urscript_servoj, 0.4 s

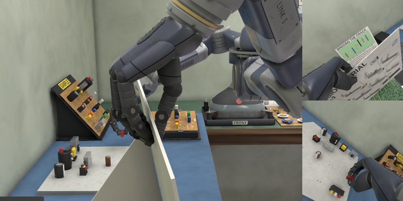R joints 47 93 -107 95 59 -42 52, 567 -168 84, 5 1 -100, 97 25 6, 6, tips 14 35 124, 24 56 126, 5 57 125, -10 41 57, -21 40 52. L joints 104 102 -40 34 85 -110 -46, 170 715 376, -3 -10 -99, -97 -24 5, 0, tips 15 -39 124, 21 -52 125, 6 -50 124, -13 -48 122, -28 -50 109. Torso joints 533. Base. Camera 7 1209 531, 30 -93 -22, -95 -30 -3
servoj([0.8141, 1.6250, -1.8726, 1.6638, 1.0334, -0.7337, 0.9057]) # right
rq_move(238) # right
set_thumb([0.014, 0.035, 0.124]) # right
set_index([0.024, 0.056, 0.126]) # right
set_middle([0.005, 0.057, 0.125]) # right
set_ring([-0.010, 0.041, 0.057]) # right
set_little([-0.021, 0.040, 0.052]) # right
servoj([1.8133, 1.7807, -0.6899, 0.5864, 1.4859, -1.9208, -0.7962]) # left
rq_move(255) # left
set_thumb([0.015, -0.039, 0.124]) # left
set_index([0.021, -0.052, 0.125]) # left
set_middle([0.006, -0.050, 0.124]) # left
set_ring([-0.013, -0.048, 0.122]) # left
set_little([-0.028, -0.050, 0.109]) # left
set_torso([0.533])
set_base([0.000, 0.000, 0.0000])

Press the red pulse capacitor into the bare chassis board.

servoj([1.1275, 1.7023, -1.8547, 1.6490, 1.4190, -0.6086, 0.3970]) # right
rq_move(255) # right
set_thumb([0.018, 0.058, 0.115]) # right
set_index([0.021, 0.045, 0.121]) # right
set_middle([0.005, 0.047, 0.120]) # right
set_ring([-0.010, 0.044, 0.056]) # right
set_little([-0.021, 0.041, 0.051]) # right
servoj([1.8142, 1.7753, -0.6905, 0.5931, 1.4856, -1.9178, -0.7950]) # left
set_thumb([0.016, -0.074, 0.105]) # left
set_index([0.019, -0.028, 0.111]) # left
set_middle([0.005, -0.039, 0.118]) # left
set_ring([-0.011, -0.044, 0.120]) # left
set_torso([0.536])
